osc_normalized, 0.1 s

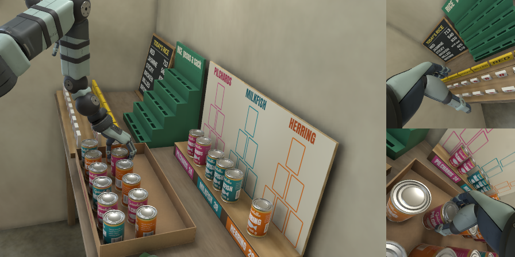R 442 -236 74, 1 -1 -100, 63 -78 1, 50, tips 12 4 105, 18 67 106, 3 66 106, -11 66 102. L 539 178 307, 0 0 -100, -100 0 0, 81, tips 13 10 103, 18 -89 104, 3 -89 105, -11 -90 102. Base. Camera -260 -990 669, 75 52 -42, 61 -79 11

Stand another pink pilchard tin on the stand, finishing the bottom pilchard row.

[0.000, 0.000, 0.000, 0.000, 0.000, 0.000, -0.16, 0.000, 0.018, 0.000, 0.000, 0.000, 0.000, 0.000, -0.008, -0.003, 0.000, -0.007, 0.000, 0.000, 0.000, 0.000, 0.000, 0.000, 0.000, -1.00, 0.000, 0.000, 0.000, 0.000, 0.000, 0.000, 0.000, 0.000, 0.000, 0.000, 0.000, 0.000, 0.000, 0.000, 0.000]
